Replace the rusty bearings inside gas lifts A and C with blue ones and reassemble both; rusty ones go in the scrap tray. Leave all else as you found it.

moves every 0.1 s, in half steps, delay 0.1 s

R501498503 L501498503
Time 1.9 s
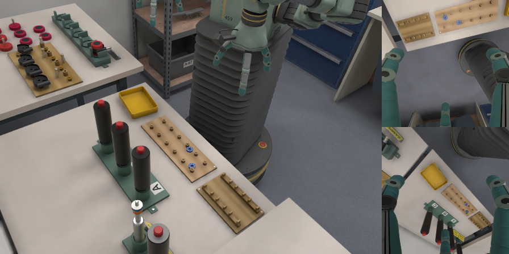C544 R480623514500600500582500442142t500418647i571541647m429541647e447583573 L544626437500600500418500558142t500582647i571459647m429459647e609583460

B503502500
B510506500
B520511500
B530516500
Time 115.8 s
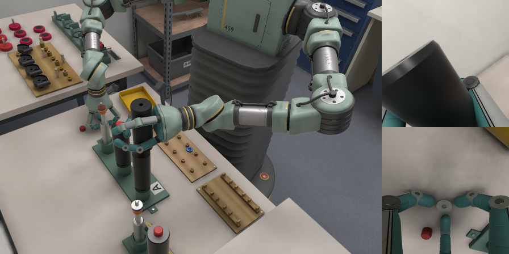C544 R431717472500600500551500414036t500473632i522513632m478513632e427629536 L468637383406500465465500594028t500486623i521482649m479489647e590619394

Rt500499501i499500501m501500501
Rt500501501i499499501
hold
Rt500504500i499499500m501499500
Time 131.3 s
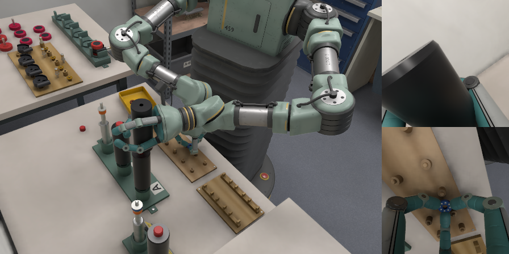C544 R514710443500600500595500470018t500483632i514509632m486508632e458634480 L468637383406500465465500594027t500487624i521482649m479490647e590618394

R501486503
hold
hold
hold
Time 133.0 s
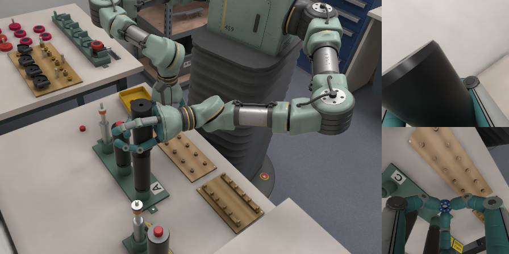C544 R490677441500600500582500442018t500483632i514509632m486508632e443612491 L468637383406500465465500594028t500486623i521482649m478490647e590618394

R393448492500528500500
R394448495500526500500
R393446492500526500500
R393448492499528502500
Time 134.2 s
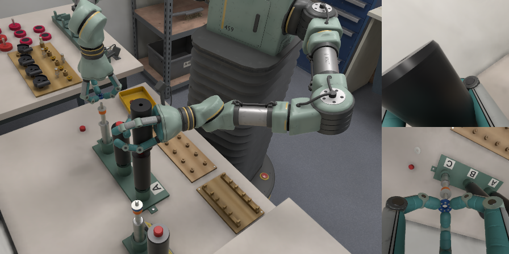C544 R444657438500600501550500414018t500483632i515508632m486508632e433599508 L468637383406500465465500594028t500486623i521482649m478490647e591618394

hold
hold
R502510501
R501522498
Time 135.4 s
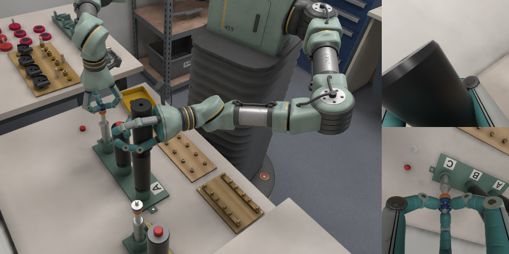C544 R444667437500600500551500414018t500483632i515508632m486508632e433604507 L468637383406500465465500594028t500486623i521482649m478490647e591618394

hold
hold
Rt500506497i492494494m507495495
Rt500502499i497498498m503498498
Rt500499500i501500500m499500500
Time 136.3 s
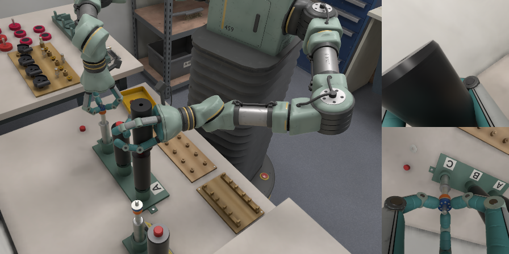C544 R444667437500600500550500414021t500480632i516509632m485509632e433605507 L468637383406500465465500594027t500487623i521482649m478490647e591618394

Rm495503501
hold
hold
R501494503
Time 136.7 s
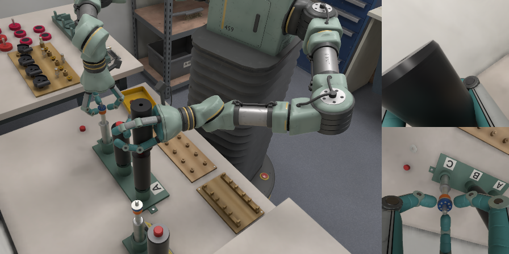C544 R444667437500600500550500414033t500475632i521512632m479512632e433605507 L468637383406500465465500594028t500486623i521482649m478490647e591618394

R501476503m499500500
R499456506
R495448520
R489458539
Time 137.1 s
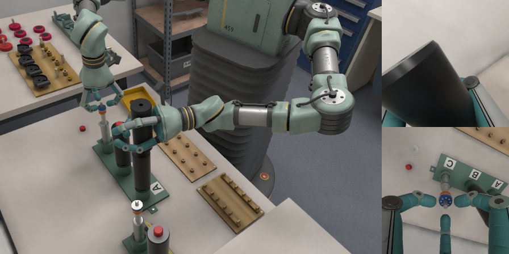C544 R443663438500600500551500414034t500475632i521512632m478512633e433603508 L468637383406500465465500594027t500487624i521482649m478490647e591618394

R479498563
R471538581
R469568591
R469576591
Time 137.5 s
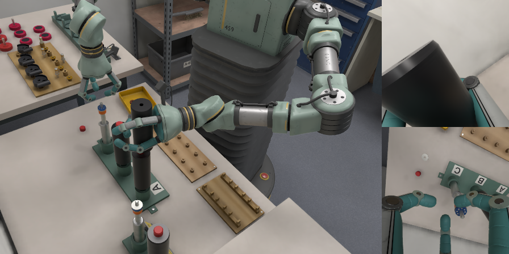C544 R439664450500600500550500414034t500475632i521512632m478512633e429602518 L468637383406500465465500594027t500486623i521482649m478490647e591618394

R471580586
R473586578
R478594567e492548556
R482602553e497548540
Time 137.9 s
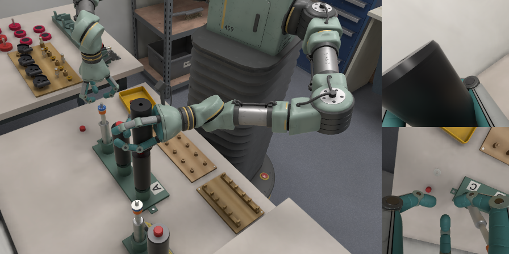C544 R434681465500600500550500414034t500475632i521512632m478512633e425611534 L468637383406500465465500594028t500485622i521482649m478490647e590618394

R489610537
R494610522
R500592509
R503566503
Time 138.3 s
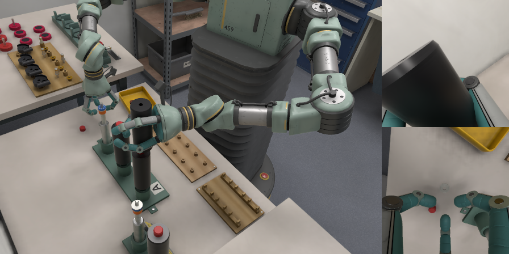C544 R431702472500600500551500414034t500475632i521512632m478512633e425621539 L468637383406500465465500594027t500487624i521482649m478490647e590619394

R504536502
hold
hold
hold
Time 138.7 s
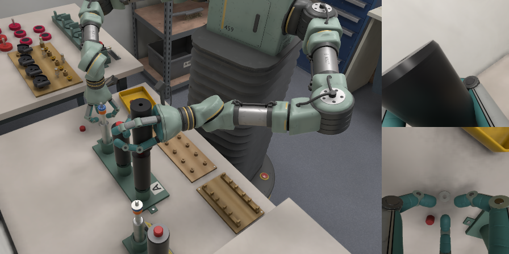C544 R432709472500600500550500414034t500475632i521512632m478512633e426626539 L468637383406500465465500594028t500486623i521482649m478490647e590618394

hold
hold
R503494499
hold
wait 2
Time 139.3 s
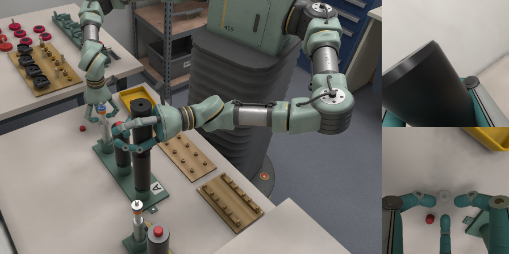C544 R432708472500600500551500414034t500475632i521512632m478512633e426626539 L468637383406500465465500594027t500487624i521482649m478490647e590618394

R500510500
R501524498
R503534499
R502534501
R502530501
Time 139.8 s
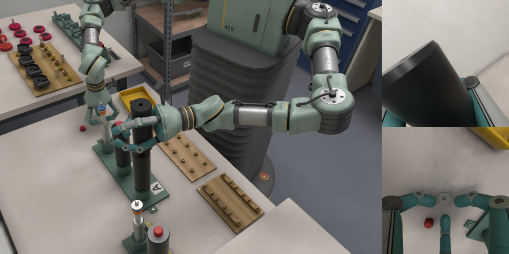C544 R431712471500600500551500414034t500475632i521512632m478512633e426628538 L468637383406500465465500594027t500487623i521482649m478490647e590619394

R502524501
R502512501
hold
hold
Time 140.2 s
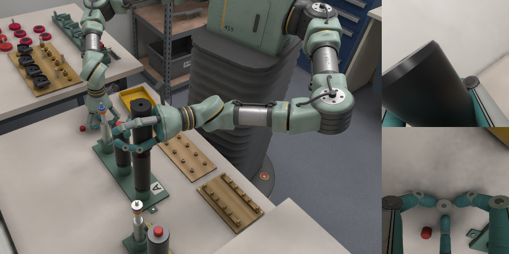C544 R431717471500600500550500414033t500475632i521512632m479512632e427631537 L468637383406500465465500594028t500486623i521482649m478490647e590618394

Rt500505501i496498501m504498501
hold
hold
Rt500503500i496498500m504498500
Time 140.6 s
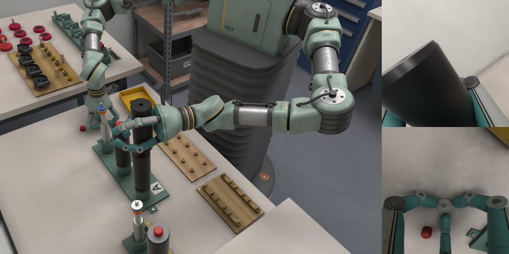C544 R431717471500600500550500414026t500479633i518510633m481511633e427631537 L468637383406500465465500594027t500487624i521482649m478490647e590618394

Rt500503500i495498500m504497500
Rt500503500i496498500m504497500
Rt500503500i496498500m504497500
Rt500500499i499499499m501500499
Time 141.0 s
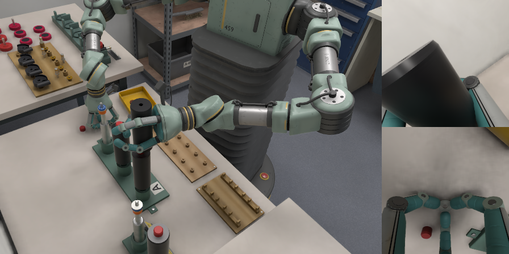C544 R431717471500600500551500414019t500482633i515509633m485509633e427631537 L468637383406500465465500594028t500486623i521482649m478490647e590619394

Rt500502498i496498497m504498497
Rt500503497i494497496m506497496
hold
R503500503
R503494503
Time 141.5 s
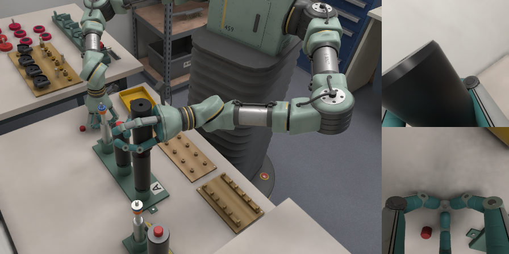C544 R431717471500600500551500414019t500482632i515508632m485508632e427631537 L468637383406500465465500594028t500486623i521482649m478490647e590619394

R503482503
R502458501i495497497
R502428501
R503402499e489448504
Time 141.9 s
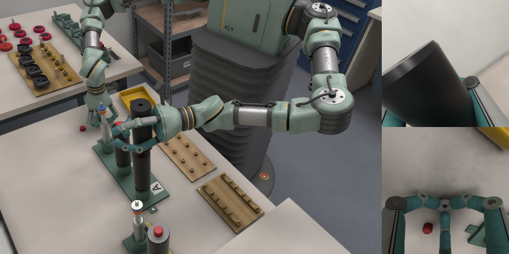C544 R431713472500600500551500414019t500482632i515508633m485508633e427630537 L468637383406500465465500594027t500487623i521482649m478490647e590619394

R503382497e489436504
R509376486e493436492
R514376469e497436472
R523384451
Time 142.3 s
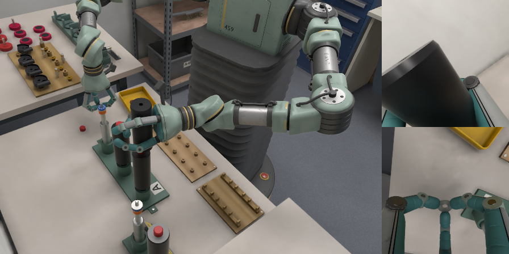C544 R432692470500600500550500414019t500482632i515508633m485508633e425619539 L468637383406500465465500594028t500486623i521482649m478490647e590618394

R528392434
R534400423
R536406418
R538408414
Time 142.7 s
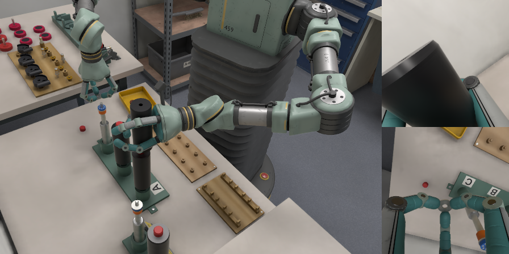C544 R436672457500600500551500414019t500482632i515508633m485508633e426608529 L468637383406500465465500594028t500486623i521482649m478490647e590619394

R538412414
R534430421
R529462438
R518488462
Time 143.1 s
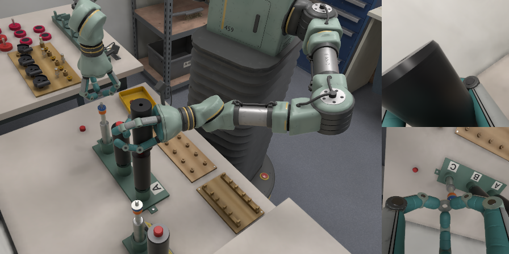C544 R443658441500600500550500414019t500482632i515508633m485508633e431599513 L468637383406500465465500594027t500487623i521482649m478490647e590619394

R508498484
hold
hold
hold
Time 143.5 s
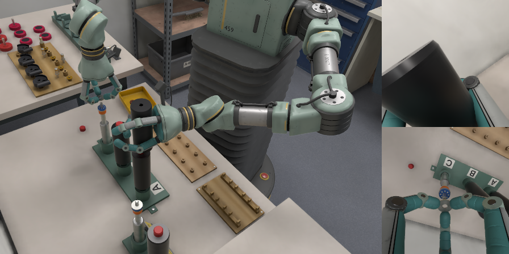C544 R444657437500600500550500414019t500482632i515508633m485508633e434598507 L468637383406500465465500594028t500486623i521482649m478490647e591619394

hold
hold
hold
R503498503
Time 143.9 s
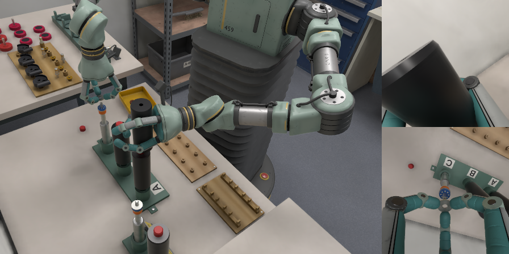C544 R444658438500600500550500414019t500482632i515508633m485508633e434598508 L468637383406500465465500594027t500487624i521482649m478490647e591618394

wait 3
R501510503
R501524503
R503530503
R503528503
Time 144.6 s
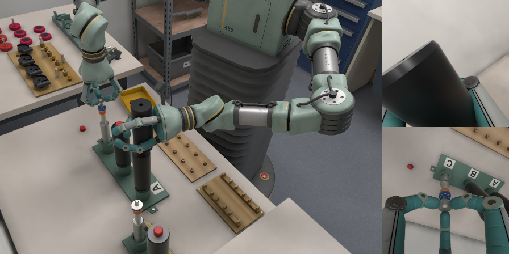C544 R444661438500600500551500414019t500482632i515508633m485508633e433600508 L468637383406500465465500594028t500486623i521482649m478490647e591619394

R503524503
R501522503
hold
R501504503
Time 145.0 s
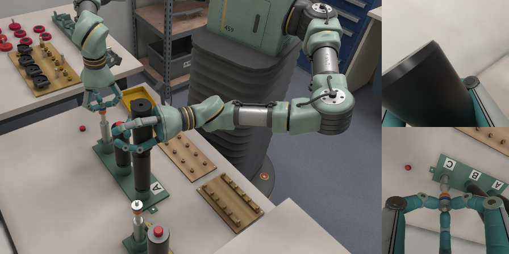C544 R444666438500600500551500414019t500482632i515508633m485508633e433603508 L468637383406500465465500594028t500486623i521482649m478490647e591619394

hold
hold
Rt500501499i497498498m503499498
Rt500500499i499500500m501500500
Rt500498500i501501500m499501500
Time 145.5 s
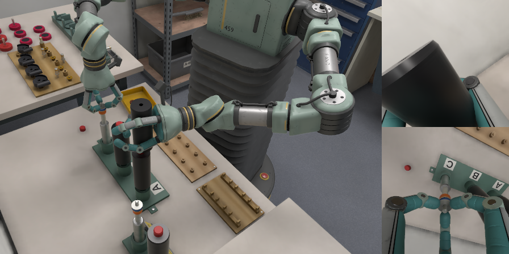C544 R444666438500600500550500414019t500481632i515508632m485508632e433604508 L468637383406500465465500594027t500487623i521482649m478490647e591619394

Rt500497500i503502500m497502500
Rt500496500i505503500m495503500
Rt500495500i506504500m494503500
Ri505503500
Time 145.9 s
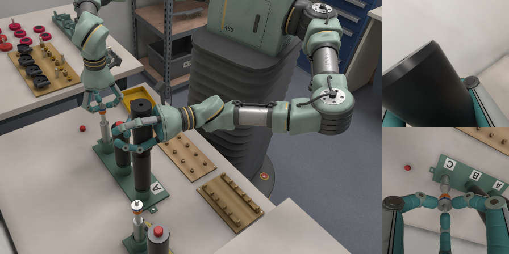C544 R444666438500600500550500414027t500478632i518510633m482510632e433604508 L468637383406500465465500594028t500486623i521482649m478490647e591619394

Rt500498501
Rm499501500
hold
R502486501 L494496513
R502466501 L479496532
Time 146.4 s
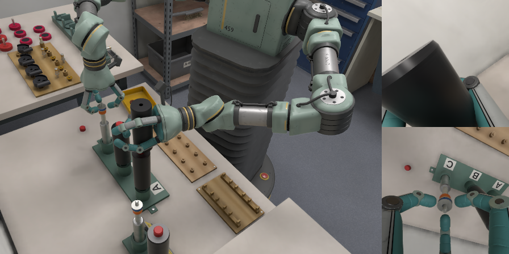C544 R444666438500600500550500414034t500475633i522513633m478512633e433604508 L468637383406500465465500594027t500487624i521482649m478490647e591619394

R493456510 L458496558
R474464528 L439494580
R452492546 L425494595
R438530557 L420494602
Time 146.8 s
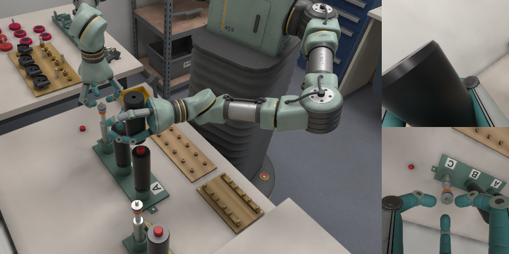C544 R442660439500600500550500414034t500475633i522513633m478512633e432600510 L461637392406500465465500594027t500486623i521482649m478490647e582619396

R432560561 L419496603
R431572563 L422496603498500499500
R435576560 L425496600
R439580555 L426496598
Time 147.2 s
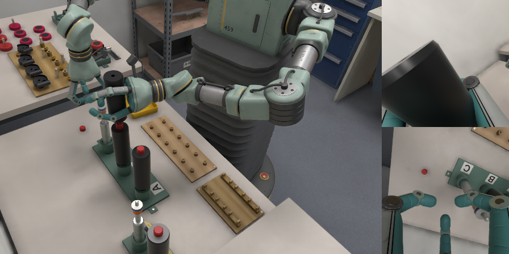C544 R430669450500600500551500414034t500475633i522513633m478512633e428605521 L446637411406500465465501594028t500485622i521482649m478490647e563621403

R447588548 L435496589
R457596540 L447494572500500500500
R470604530 L467494547
R483608518
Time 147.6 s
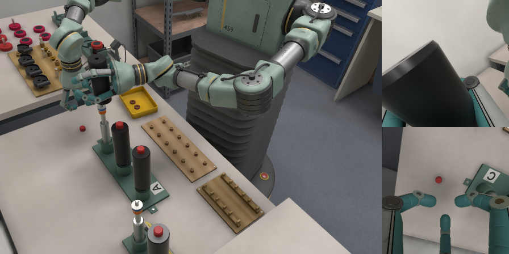C544 R419686460500600500551500414034t500475633i522513633m478512633e426614529 L433637428406500465465501594027t500487624i521482649m478490647e547624413

R493598510
R501578503 L504496500
R502548501
R504522502
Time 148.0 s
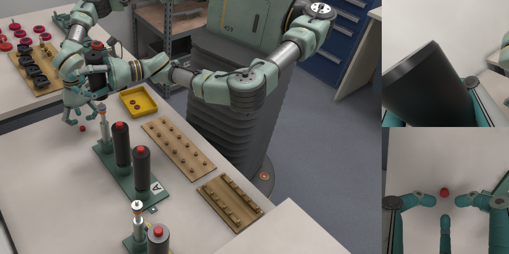C544 R416705463500600500551500414034t500475633i522513633m478512633e427625529 L431637431406499465465501594028t500486623i521482649m478490647e545624415

hold
hold
hold
hold
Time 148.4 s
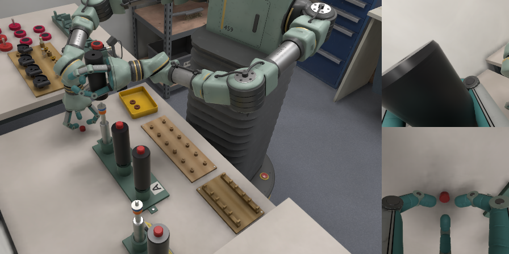C544 R416709463500600500551500414034t500475633i522513633m478512633e427627529 L431637431406499465465501594028t500486623i521482649m478490647e545624415

hold
R503494499
L504496500
hold
hold
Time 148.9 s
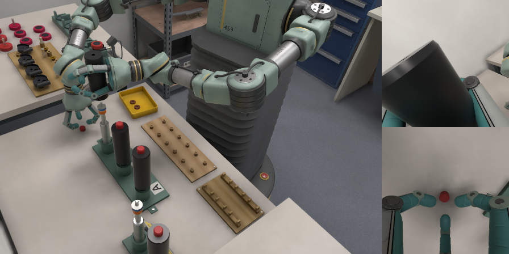C544 R416708462500600500551500414034t500475633i522513633m478512633e427627529 L431637431406499465465501594027t500487623i521482649m478490647e545624415

hold
R502514501 L504512502
R502532501 L504528502
R502540501 L504544502
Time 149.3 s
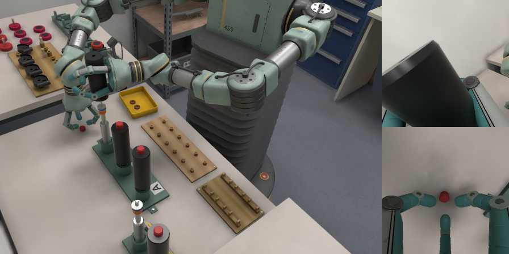C544 R416710462500600500551500414034t500475633i522513633m478512633e427627529 L431638431406499465465502594028t500486623i521482649m478490647e545625415

R502532501 L502544501
R504518502 L504548502
L504548502
L504560500
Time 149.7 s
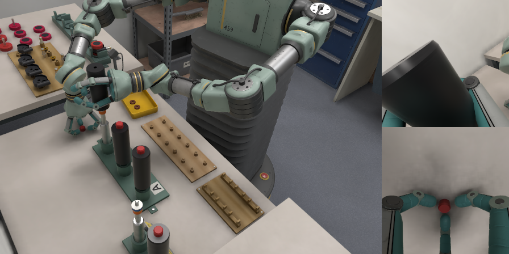C544 R416716462500600500551500414034t500475633i522513633m478512633e429631527 L431648431406499465465502594027t500487624i521482649m478490647e545631417

L504572500
L504586500
L504590502
L504584502
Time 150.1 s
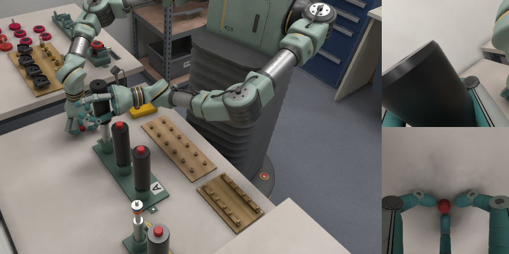C544 R416716462500600500551500414034t500475633i522513633m478512633e429631527 L431663431406499465465501594027t500487623i521482649m478490647e546639420

L504572502
L504554500
L504540502
L502530501
